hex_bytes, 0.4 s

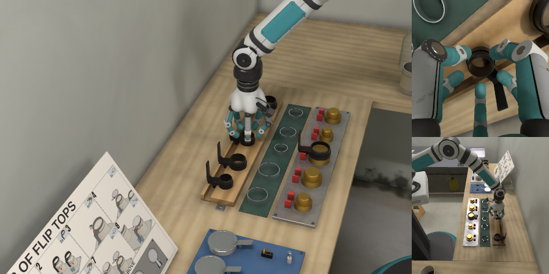R 80 976 1331, 0 100 0, -93 0 36, 50, tips 0 -33 147, 31 -10 147, 20 26 147, -19 27 147, -31 -10 147. Camera 1834, -2 60 80, 100 4 0

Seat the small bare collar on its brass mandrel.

7F97F9887800800800AFA800800800800800800800800800800800800800800800
